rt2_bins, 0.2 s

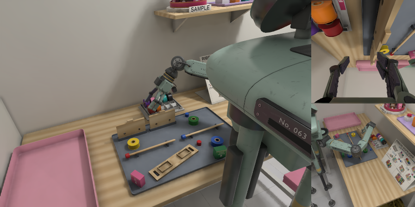R 729 181 140, -4 67 -74, -100 -5 0, 74. Base. Camera -148 392 668, 83 -23 -51, -30 -95 -7

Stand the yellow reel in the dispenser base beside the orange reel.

0 100 151 129 130 128 126 99 128 128 128
